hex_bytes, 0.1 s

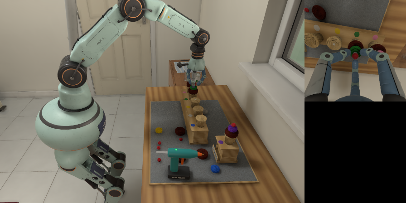R 213 537 967, -1 100 0, 35 0 93, 28, tips 0 -21 146, 19 11 147, -19 11 147. Base. Camera 1487, -2 56 83, 100 3 0

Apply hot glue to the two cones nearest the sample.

82079776F7E27DD871AF680078C80786183B8007A083B800800800800
